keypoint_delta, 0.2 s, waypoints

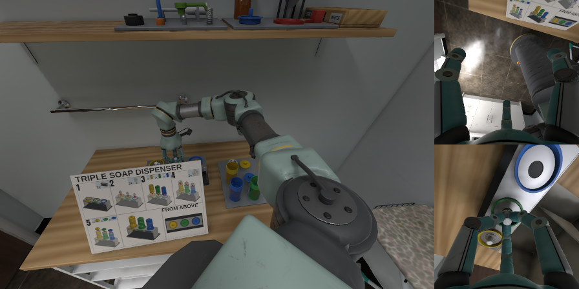R -191 553 525, 0 100 0, 13 0 -99, 11, tips 0 -13 146, 13 7 147, -10 6 146. L -399 211 68, 0 100 0, 65 0 76, 142, tips 0 82 147, 71 -41 147, -71 -41 147. Base. Head -50 41. Camera 694, 0 66 75, 100 0 0

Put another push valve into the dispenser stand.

R500516500500500491498500512t500503499i496498499m503498499 L501500500499499499499500499 B500499500 E500500
